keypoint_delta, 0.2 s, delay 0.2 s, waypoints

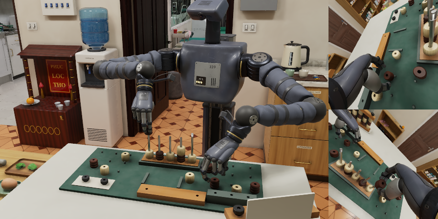R -69 473 1093, 0 100 0, -7 0 -100, 25, tips 15 27 124, 24 67 126, 7 66 125, -10 42 56, -22 42 51. L 161 573 914, 0 100 0, 90 0 44, 48, tips 15 -15 124, 24 -78 125, 6 -78 125, -10 -40 66, -22 -39 60. Base. Camera 630, -1 35 94, 100 2 0

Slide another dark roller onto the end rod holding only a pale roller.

R500524500499500486501500514t502514496i499491498m500494498r501500500l500500500 L500515500495500498504500502t500496500i500504500m500504500l500500500 B500500500
